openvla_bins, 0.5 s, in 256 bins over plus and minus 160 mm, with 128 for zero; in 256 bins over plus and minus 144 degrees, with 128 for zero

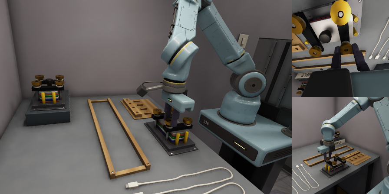R 68 63 518, -11 93 35, 43 36 -83, 27. Camera 318, 11 -93 -34

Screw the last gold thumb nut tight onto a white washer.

135 129 128 124 161 140 64
